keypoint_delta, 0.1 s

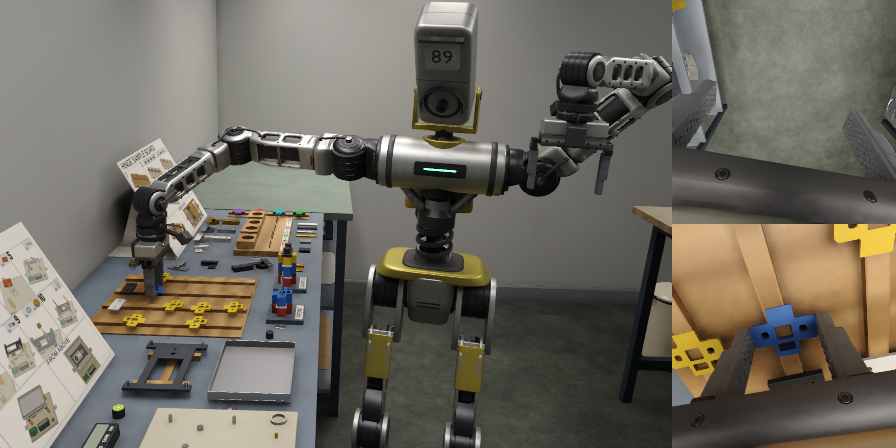R -405 574 1317, 0 100 0, -3 0 -100, 54. L 437 243 1101, 0 100 0, 98 0 -21, 110. Base. Camera 595, 1 29 96, 100 -4 0

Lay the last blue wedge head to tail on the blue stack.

R503485499500500491500500511
